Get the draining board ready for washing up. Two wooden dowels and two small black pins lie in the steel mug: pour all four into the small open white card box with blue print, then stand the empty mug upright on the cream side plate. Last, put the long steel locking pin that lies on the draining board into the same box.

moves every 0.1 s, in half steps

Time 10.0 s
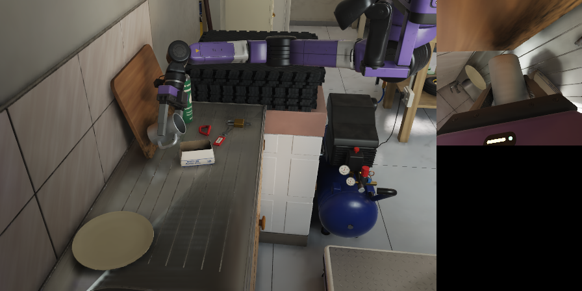C532 R460661519487577438542561567069e553610570

R502500499503500519500
R502506499504500526500
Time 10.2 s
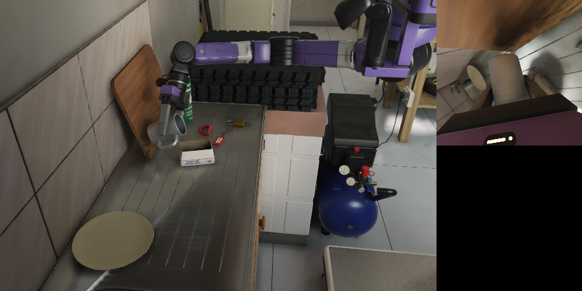C532 R459661519481577439537563568069e556611573

R502518499504502533500
R502526499504502536500
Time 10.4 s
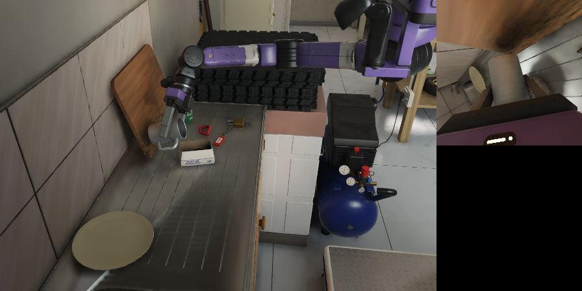C532 R459664519470575441529566569069e562615577

R504522499504500536500
R506514498504500536500
